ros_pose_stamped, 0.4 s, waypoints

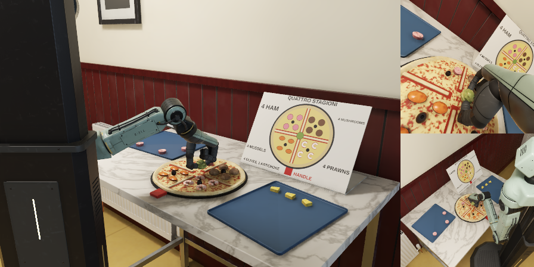R 258 -382 901, 0 -1 -100, 64 -77 0, 18, tips 22 31 129, 23 82 130, 8 54 76, -13 51 68. Base. Camera -917 -423 1390, 96 4 -29, 3 -100 -1
pose: {position: {x: 0.2579, y: -0.3824, z: 0.9009}, orientation: {x: 0.941, y: 0.340, z: -0.003, w: 0.003}}
gripper: {position: 0.0181}
thumb: {thumb_x: 0.0222, thumb_y: 0.0306, thumb_z: 0.1286}
index: {index_x: 0.0228, index_y: 0.0818, index_z: 0.1300}
middle: {middle_x: 0.0083, middle_y: 0.0538, middle_z: 0.0761}
ring: {ring_x: -0.0135, ring_y: 0.0514, ring_z: 0.0681}
base: {forward: 0.0000, left: 0.0000, turn_left: 0.000}

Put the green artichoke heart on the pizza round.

pose: {position: {x: 0.2644, y: -0.3756, z: 0.8749}, orientation: {x: 0.939, y: 0.343, z: 0.002, w: 0.001}}
gripper: {position: 0.0036}
thumb: {thumb_x: 0.0222, thumb_y: 0.0335, thumb_z: 0.1275}
index: {index_x: 0.0231, index_y: 0.0786, index_z: 0.1291}
middle: {middle_x: 0.0083, middle_y: 0.0536, middle_z: 0.0760}
ring: {ring_x: -0.0135, ring_y: 0.0514, ring_z: 0.0672}
base: {forward: 0.0003, left: 0.0001, turn_left: 0.000}
